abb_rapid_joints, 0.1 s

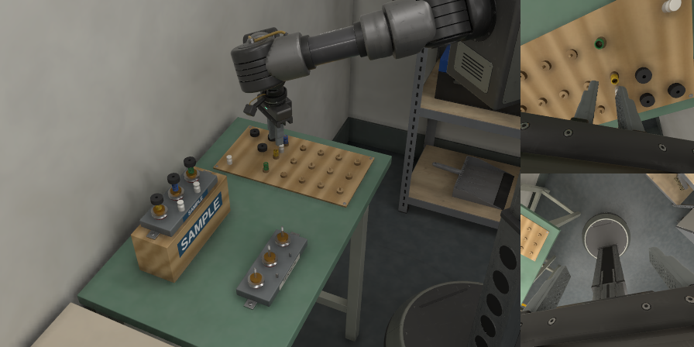R joints 132 15 -83 134 -70 40 -141, 306 -82 478, 0 0 -100, 0 -100 0, 110. L joints 55 67 -76 98 -73 -15 33, 413 487 83, 0 -1 -100, 99 12 0, 26. Torso joints 896. Base. Camera -889 999 1125, 72 -26 -64, -37 -93 -5
T_ROB_R: MoveAbsJ [131.7,15.1,-83.1,134.4,-70.1,40.0,-140.9], vmax, fine, tool0;
T_ROB_R: g_MoveTo 110.0;
T_ROB_L: MoveAbsJ [54.9,67.0,-76.3,97.8,-72.5,-15.1,33.4], vmax, fine, tool0;
T_ROB_L: g_MoveTo 25.5;
Set_torso [896.2];
Set_base [0.0,0.0,0.0];

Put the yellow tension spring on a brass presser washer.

T_ROB_R: MoveAbsJ [131.8,15.1,-82.9,134.5,-70.0,40.0,-140.6], vmax, fine, tool0;
T_ROB_L: MoveAbsJ [53.4,63.6,-76.9,92.7,-69.8,-16.4,31.0], vmax, fine, tool0;
Set_base [0.1,0.0,0.0];
